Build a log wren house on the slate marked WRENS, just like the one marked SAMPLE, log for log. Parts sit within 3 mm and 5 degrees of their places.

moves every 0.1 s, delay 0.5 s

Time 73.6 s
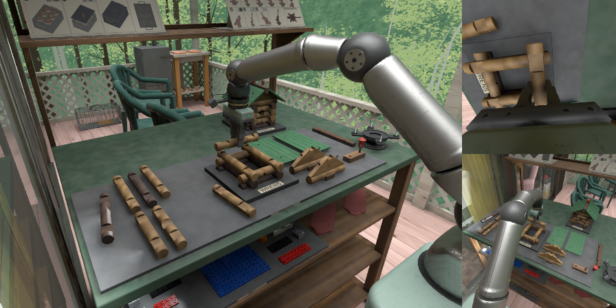C527 R507604467498600501446498584026e571525405

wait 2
R501503500499499500500
R501507500
R500509501499500499500
R499508500
R500507500
R501506500
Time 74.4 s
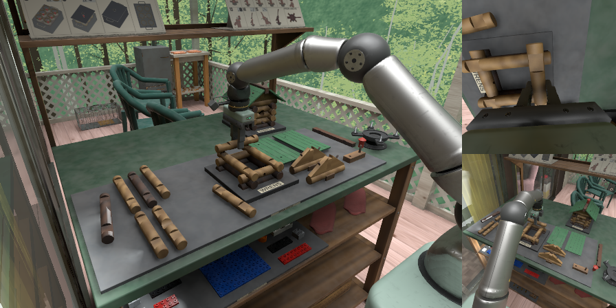C527 R507605467498600502445498583026e571525405

R500504500e497501498
hold
hold
hold
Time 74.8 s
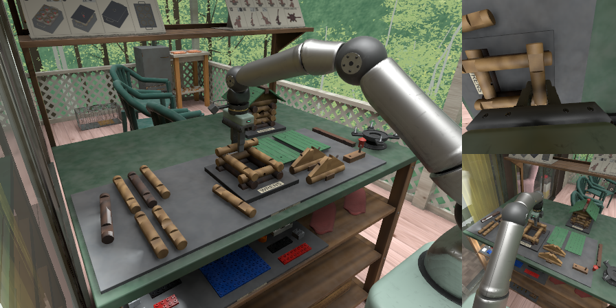C527 R507609467499600501445499583026e570527406

R500500500500500500511
hold
hold
hold
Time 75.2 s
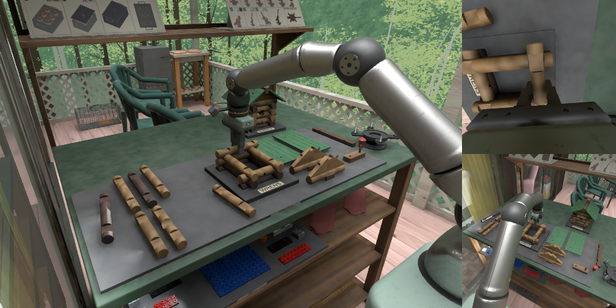C527 R507610467499600501445499583026e569527405

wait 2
R500492500
R500484499
R499478496500502500500
R496478492500504500500
R492483483500508500500
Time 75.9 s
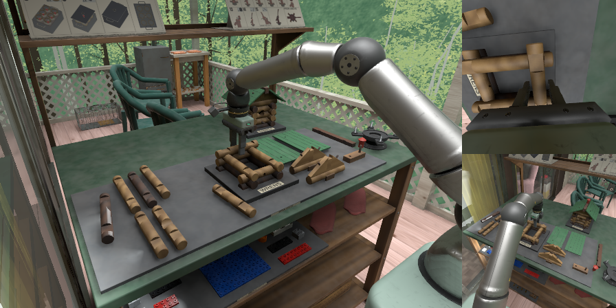C527 R507610467499600501445499583037e569527405

R488491475500513500500
R485494470500516500500
R484496467500517500500
R483496465500517500500
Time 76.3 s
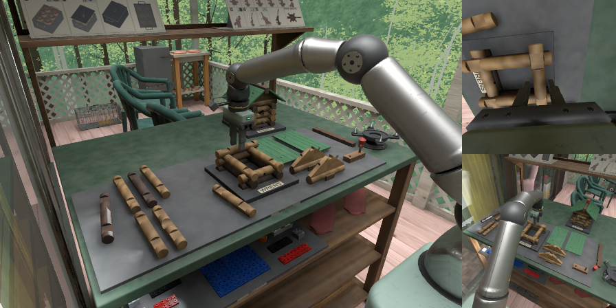C527 R506603466499600501446499584037e570524403

R483496465499517500500
R483497465499518500500
R483498465500518500500
R483499466500518500500
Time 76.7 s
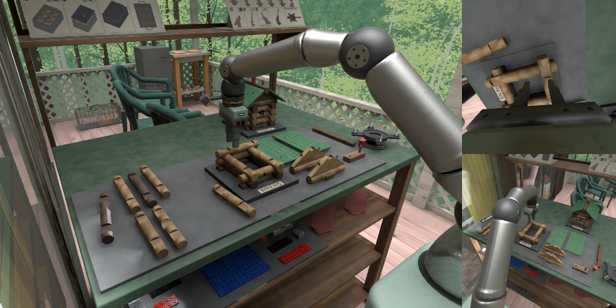C527 R500598453500600501468499595037e568520395

R484501466499518500500
R484503466499517500500
R483504466500517500500
R483505467500518500500
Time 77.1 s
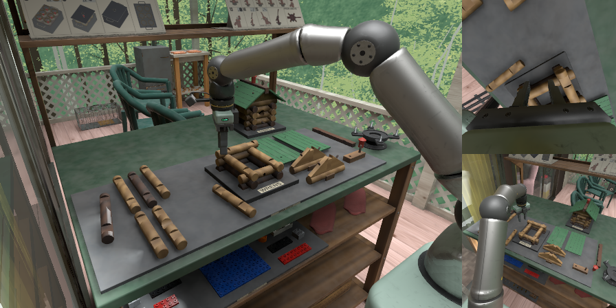C527 R493597439500600501491499600037e565518387

R484507467500518500500
R485509467500518500500
R485511467499518500500
R484513468499518500500
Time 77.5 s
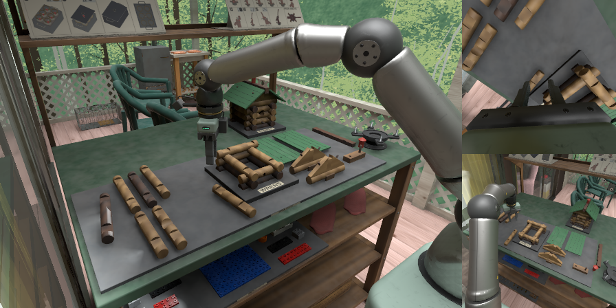C527 R486598424500600500519500598037e562517379

R484514468500517500500e487508480
R484515467500517500500
R485516468500518500500
R485515470500518501500
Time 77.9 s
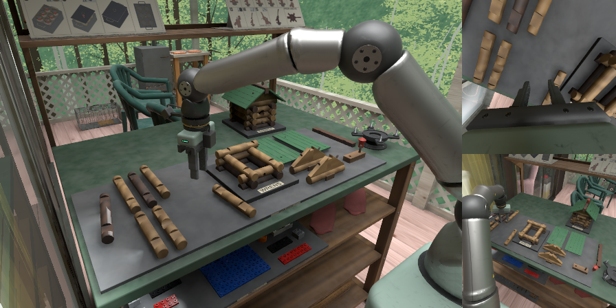C527 R478602407500600500548500588037e558519372

R486514471500516501500
R489510477499512500500
R493507486499507500500
R497503494500503500500
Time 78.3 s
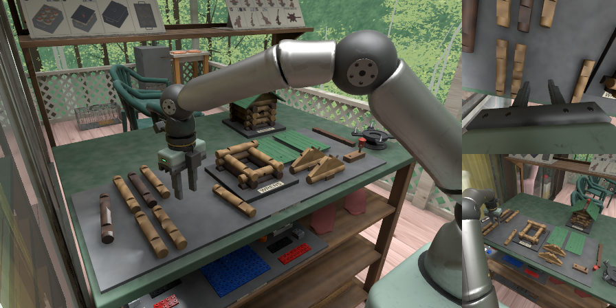C527 R471608393501600500570500571037e552523363

R499501498500501500500
hold
hold
hold
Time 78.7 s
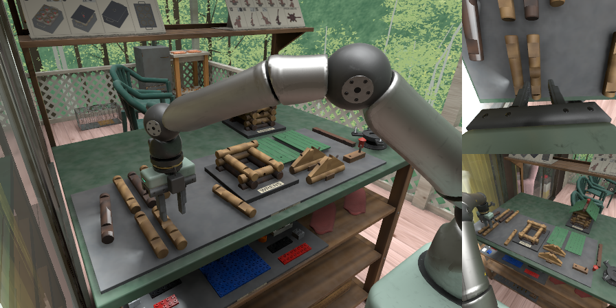C527 R466613383500600499582500557037e549526359

hold
hold
R500506500
R500513500
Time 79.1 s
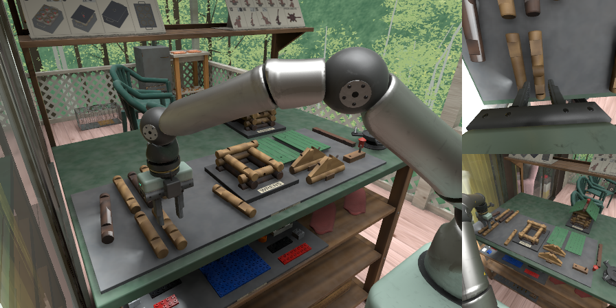C527 R466613382500600499583500556037e548526358

R500519500
R501521500
R501518500
R500513500
R500507500501501500500
hold
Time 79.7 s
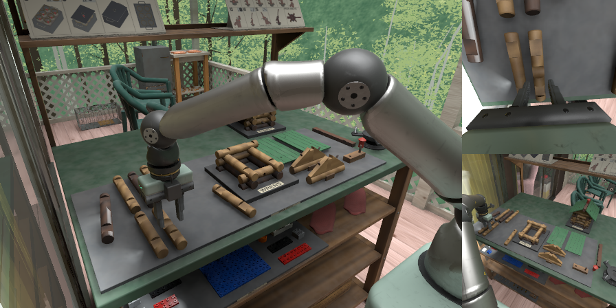C527 R466617382500600499583500556037e547528358

R500499499500500500500
R500500500500500500481
hold
R500500500
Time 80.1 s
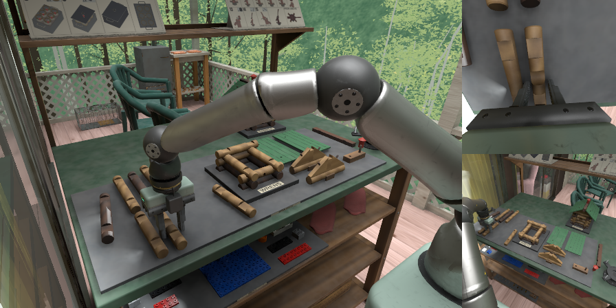C527 R466624383500600499583500556037e546530358

hold
hold
hold
R500492500
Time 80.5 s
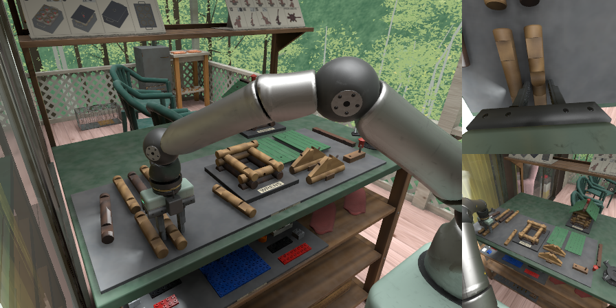C527 R466624382500600500583500555027e546530358

R501484501500499500500
R503477503500498500500
R507475507500496500500
R514478514500491500500
R521483520500487500500
R525486524500484500500
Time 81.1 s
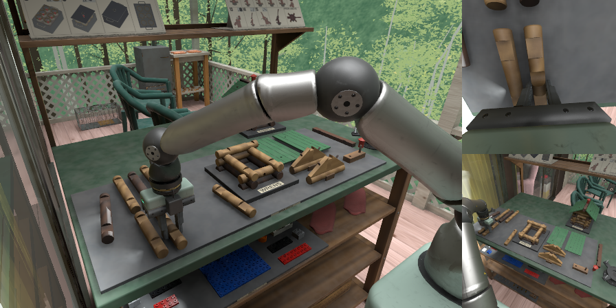C527 R466621382500600500583500556026e547528358

R528486526500483499500
R529486528500483499500
R529486528500482500500
R529486527501482500500
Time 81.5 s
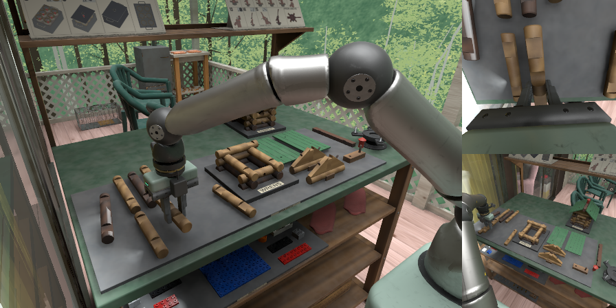C527 R471612387500600500577500564026e553522361

R529486527501482499500
R528486527500482499500
R528486528500483500500
R529486528500483500500
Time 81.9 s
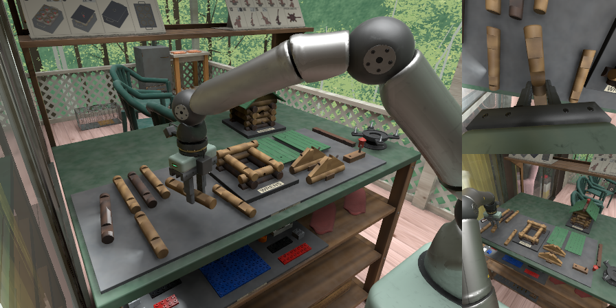C527 R483606399500600500558500582026e562514367

R529486527500482499500e518490505
R528486527501482499500
R528487527501482500500
R528488528500483500500
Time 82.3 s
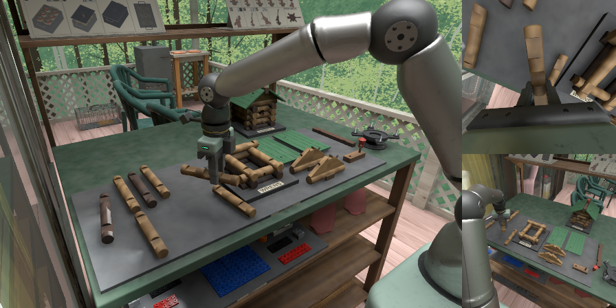C527 R496600411500600500533500594026e572508372

R527490526500483500500
R525496523501482500500
R523502522501482500500
R520509520500483499500
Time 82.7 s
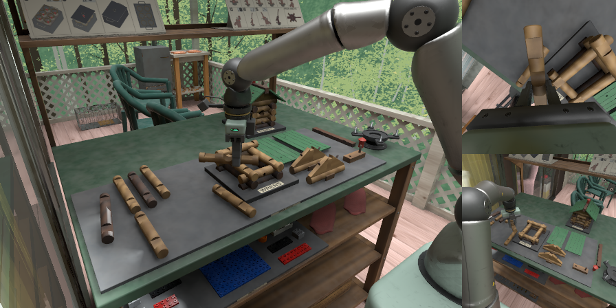C527 R508594423500600501506499600026e580504375

R518516517500483499500
R515522514500483500500
R512526512501484500500
R508523508501487500500
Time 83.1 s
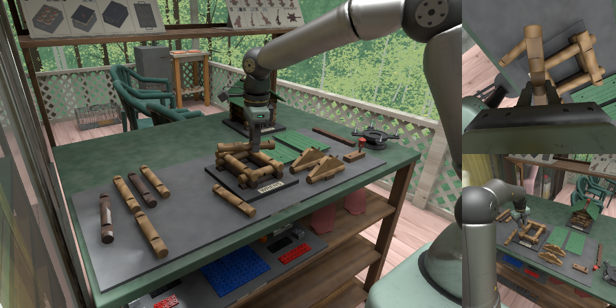C527 R521591435499600502475498597026e586502378

R504515504500492500500
R502507502
R500503501500499500500
R500500500
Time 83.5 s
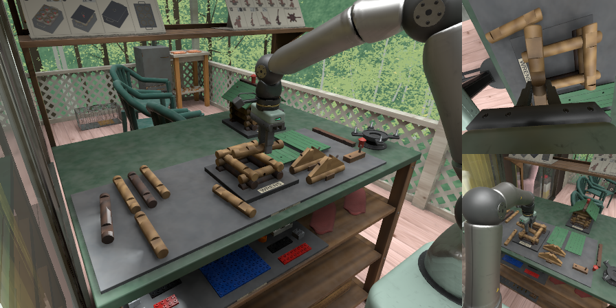C527 R528599442500600501454498589026e587503383

hold
hold
hold
hold
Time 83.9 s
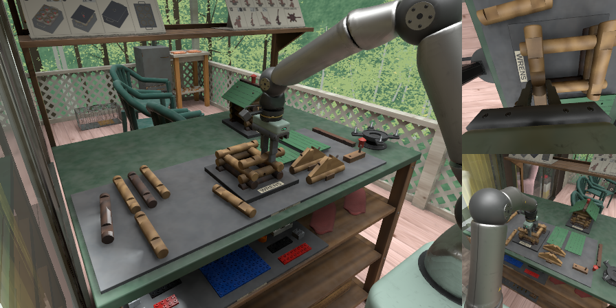C527 R529604443499600502445498583026e586504385

R500504500500500501500
R500507500
R500509500
R500509500
R500508500
R500506500
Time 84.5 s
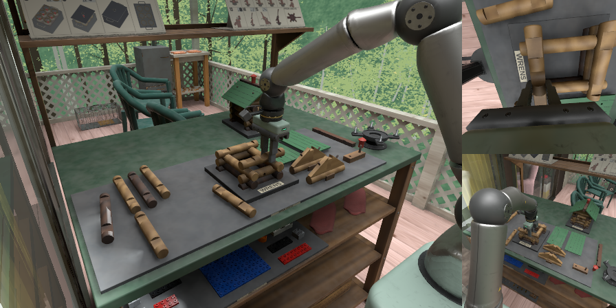C527 R529605443499600502445498583026e587504385

hold
R500501500
hold
hold
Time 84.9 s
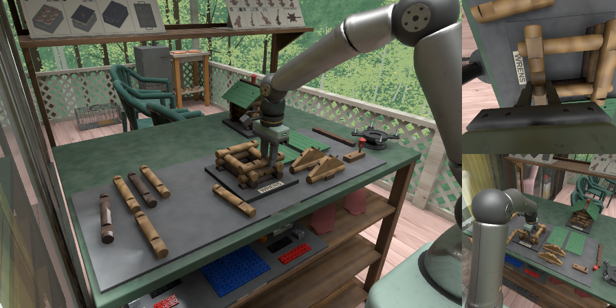C527 R530609443499600502445498583026e586505386

R500500500499500500511
hold
hold
hold
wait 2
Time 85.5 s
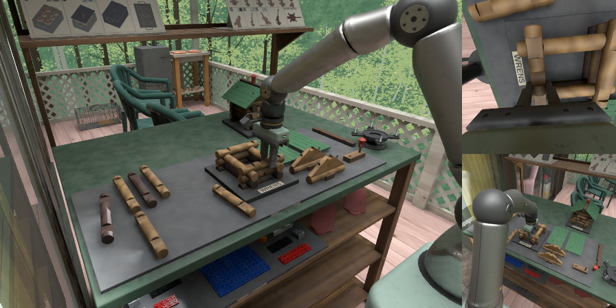C527 R530610443498600501445498583037e585505387

R500492500
R499484500500501500500
R496478499501502501500
R491477499501504501500
R482483498500509502500
R474492498500513503500
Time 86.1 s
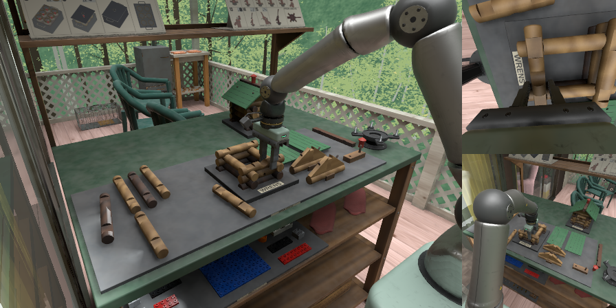C527 R530609443498600501445498583037e586505387

R468496497500515504500
R465495497500517504500
R465495497501517504500
R464496498501517504500
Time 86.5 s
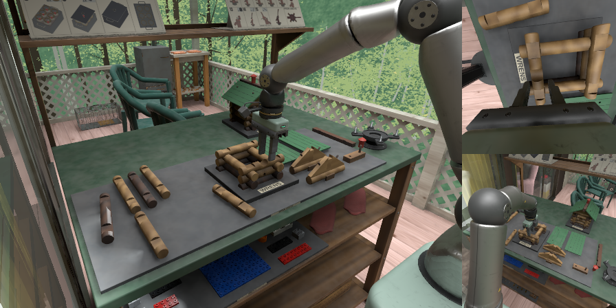C527 R525599443496600502451497587037e587504384

R464497498501518505500
R465498498501518505500e480511495
R465498497500517505500e479512494
R465500496500517505500e479513496
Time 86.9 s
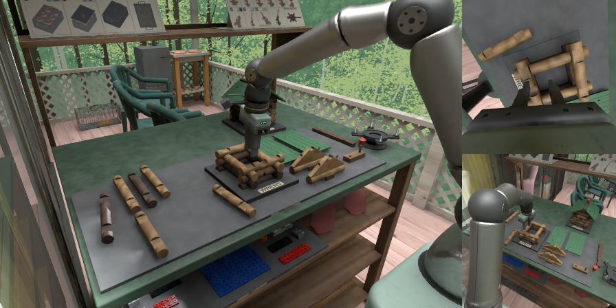C527 R510597441492600504475494597037e580507384

R466502498501517504500e480513497
R465504498501517504500e479515497
R466506498501517505500e479517496
R467507497501517505500
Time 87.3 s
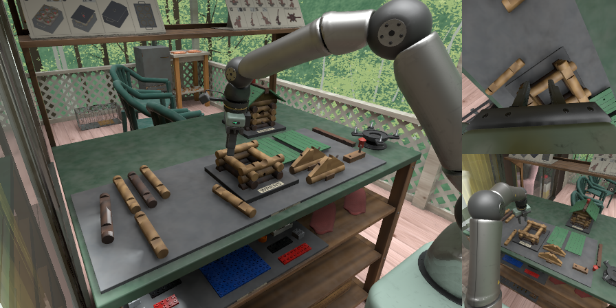C527 R496596441487599507499493600037e571512382

R467508497501517505500
R467511498501518505500
R468513498501518505500
R468513498500517504500
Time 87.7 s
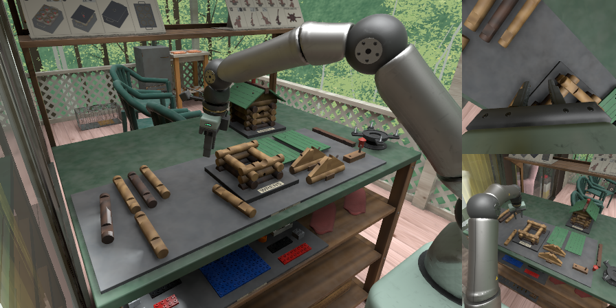C527 R479598439483598513529493595037e561519381

R468514498500517504500
R468516498501517505500
R469515498501517505500
R471514499501516504500
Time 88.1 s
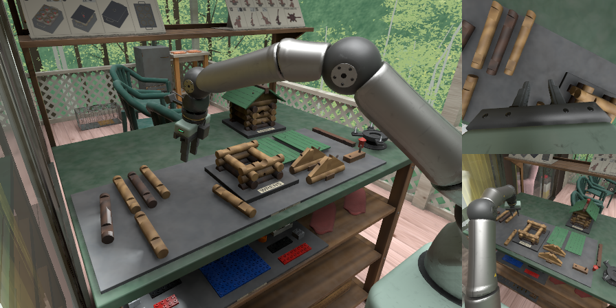C527 R465602438481596519554495584037e551529379

R478511499501512503500
R486507499501507503500
R493502500500503502500
hold
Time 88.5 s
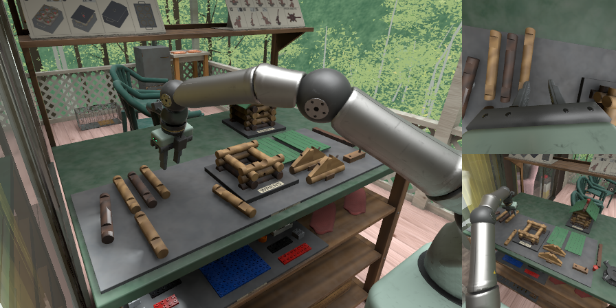C527 R452608437480595524572498569037e541544379

R500500500
hold
hold
hold
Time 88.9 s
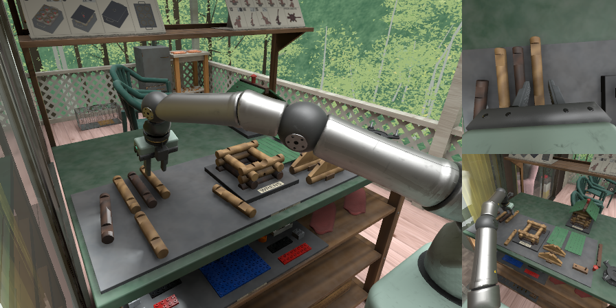C527 R444612437481594528583501556037e537555381

hold
R499503502502500501500
R498507503504500502500
R496512505507500504500
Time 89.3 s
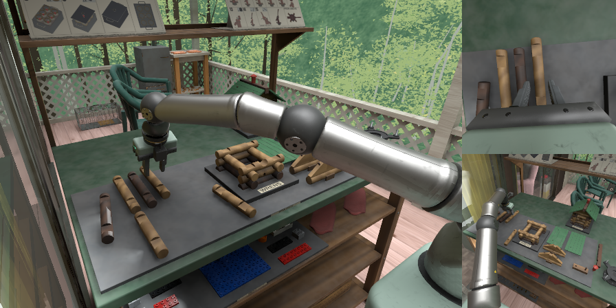C527 R444612437480594528583501556037e537555381

R495515508509500506500
R496515507508500505500
R497514504505500503500
R498513502503500502500
R499512501
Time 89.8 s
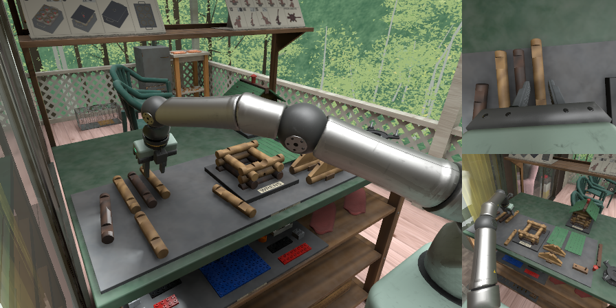C527 R442616439476591535583500556037e536553378

R500507500
hold
hold
R500499500500500500481
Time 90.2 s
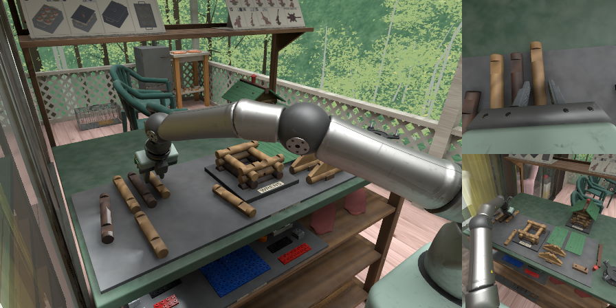C527 R441622441472587541583500556037e536553374

hold
hold
hold
hold
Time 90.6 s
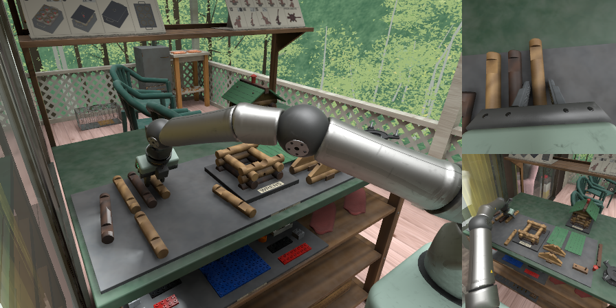C527 R441624441472587541583500556037e535553374

R500500500500500500490
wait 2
R500493500
R500485500
R505477500
R511473501
R521473502
R531478504
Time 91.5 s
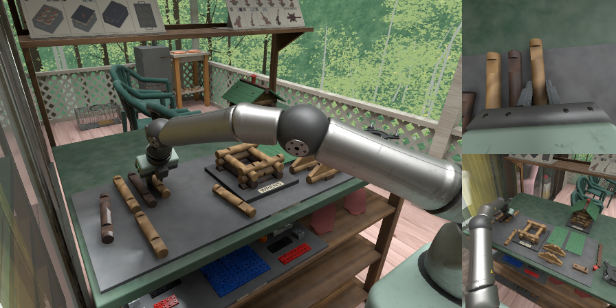C527 R441623441472587541583500556026e536553374

R539480504
R544480504
R545480504500501499500
R545480505
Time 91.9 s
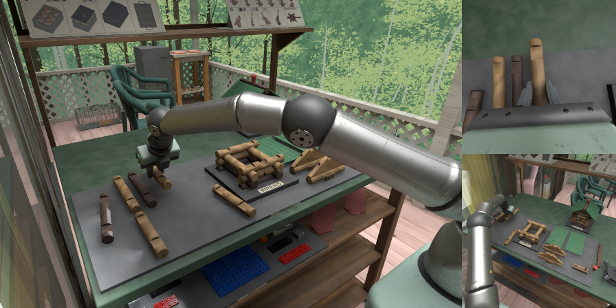C527 R446612441472587541583500556026e540543372

R545480505
R545479505e530470492
R545480505
R544482505
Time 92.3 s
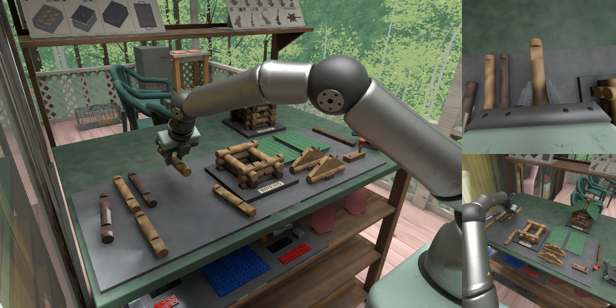C527 R462604443472587541583500556026e552524368

R540489505501500499500
R534499504
R528512503
R523520503500501500500
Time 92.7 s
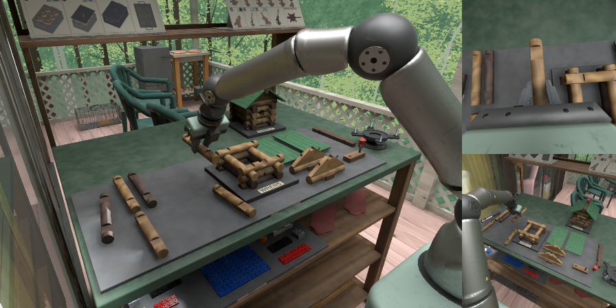C527 R485594445472587542583500556026e566511365

R514521501
R508516501
R504509501
hold
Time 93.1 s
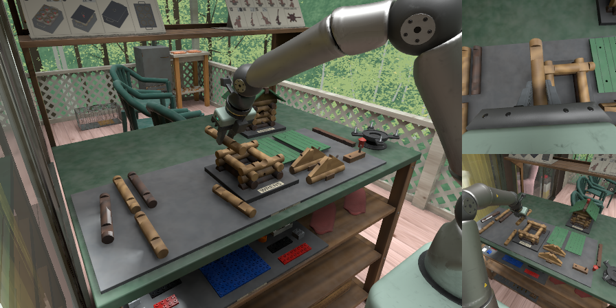C527 R499592447473586542583499556026e576504365

hold
hold
hold
hold
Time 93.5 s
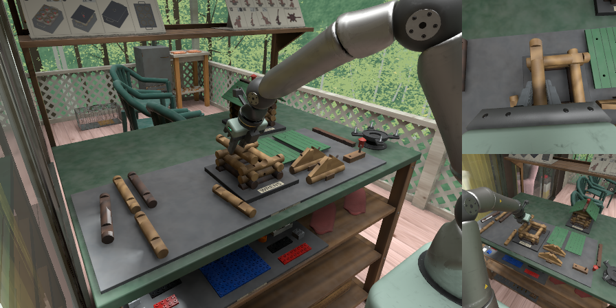C527 R505600448473586543583499555026e576504366

hold
R500504498
R500507497499500501500
R500509498
R501509500
R500508500
R500506500
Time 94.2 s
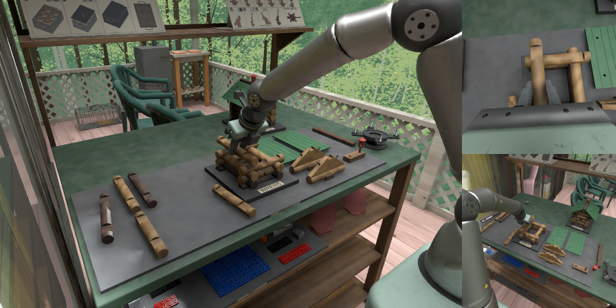C527 R505600448473586543583499555026e575504366

R500504500
R500501500
hold
hold
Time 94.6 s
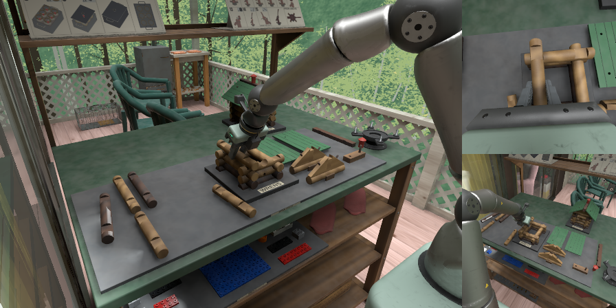C527 R505605447472587542583500555026e574505367

R500501500501500500511
hold
R500500500500500500500
hold
hold
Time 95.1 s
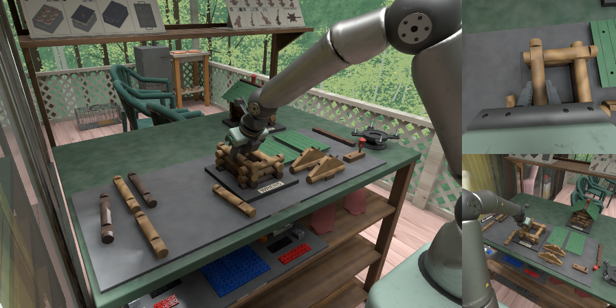C527 R505605447472587542583500555026e574505367

hold
R500492501
R499484500
R495480498
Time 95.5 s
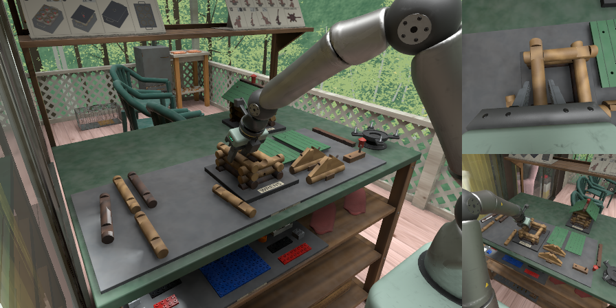C527 R505606447473587542583500555037e574505367

R489482497
R478490494501500501500
R467500491502500501500
R458508488502500501500
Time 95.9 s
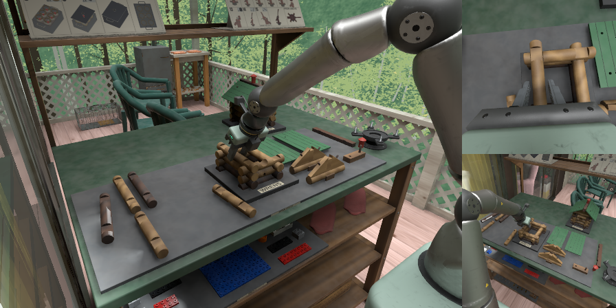C527 R505602447472586542583500555037e575504366

R452510486502500501500
R450511485502500502500
R450511485502500502500
R450510486502500502500
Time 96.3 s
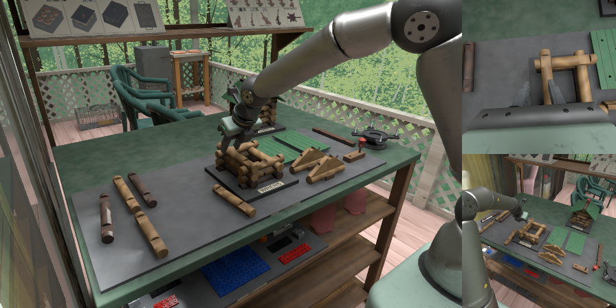C527 R496598444472586543583500555037e572506364

R450511486502500502500
R451511486502500502500
R451510486503499502500
R450510485
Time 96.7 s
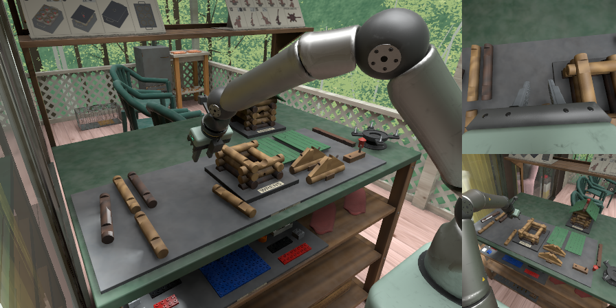C527 R474602438470584546583500555037e558517361

R450511485502500502500
R451510487502500502500
R454507487502499502500
R465504491
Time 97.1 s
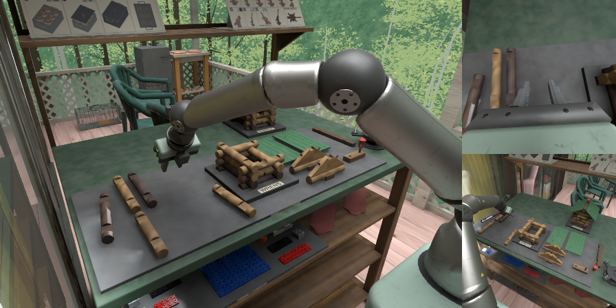C527 R449608431468581549583500555037e545531358

R477502494501500501500
R489499497501500501500
hold
hold
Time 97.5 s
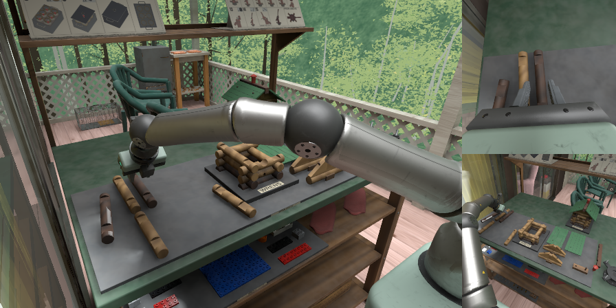C527 R431611425467580550583500555037e534553362

hold
hold
R500500500
hold
